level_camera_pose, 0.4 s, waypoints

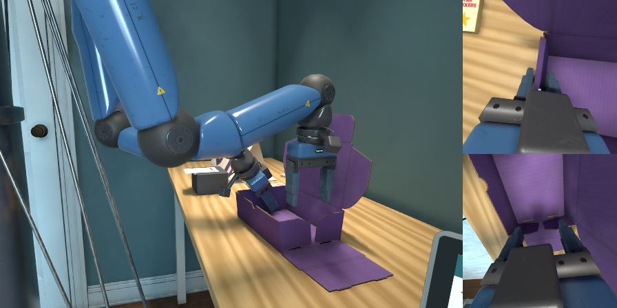R 168 202 658, -1 100 4, 93 0 36, 74. L 109 281 864, 49 80 35, 34 20 -92, 29. Base. Camera 309, 0 16 99, 100 0 0
R542550415499600504593500536074 L527570466549580535534520408029 B500500500

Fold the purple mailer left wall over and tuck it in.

R543551415498600504593500536074 L528571466550578538536521409000
